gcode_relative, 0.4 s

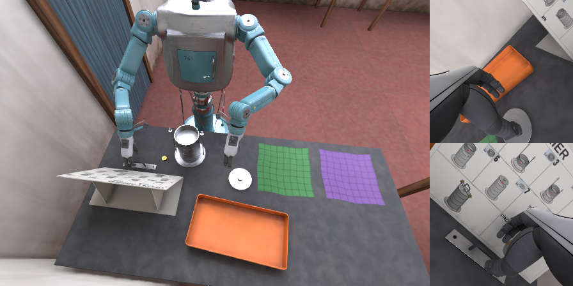R 616 -266 85, -1 0 -100, 100 -3 -1, 48, tips 15 15 124, 21 78 125, 4 78 125. L 619 191 183, -3 0 -100, -99 11 3, 65, tips 15 -4 125, 21 -84 125, 4 -84 125. Base. Camera 1022 147 965, -51 -2 -86, -7 100 2

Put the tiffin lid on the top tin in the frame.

T1 G91 G1 X1.1 Y0.1 Z-9.1
T2 G91 G1 X22.9 Y49.3 Z-67.0 A-0.1 B-0.8 C3.4 S57.1
T2 M100 (thumb) 0.0 -1.0 0.0
T2 M100 (index) 0.5 1.4 0.0
T2 M100 (middle) 0.0 1.8 0.0
